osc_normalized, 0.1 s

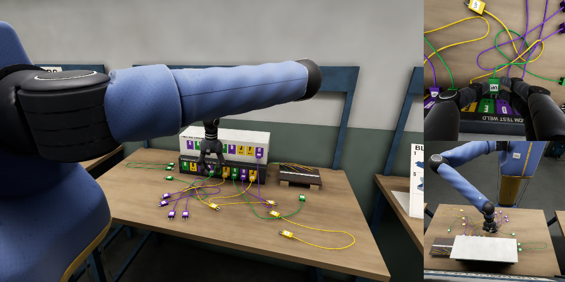R 755 -258 89, 5 3 -100, -5 100 2, 18, tips 0 -21 175, 15 19 177, -15 20 177. Base. Camera -222 -562 667, 88 27 -38, 29 -96 -2

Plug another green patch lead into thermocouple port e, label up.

[0.049, -0.016, -0.056, 0.001, -0.006, -0.023, 0.95, 0.000, -0.007, 0.003, 0.000, 0.006, 0.000, 0.000, 0.000, 0.000, 0.000, 0.000, 0.000]
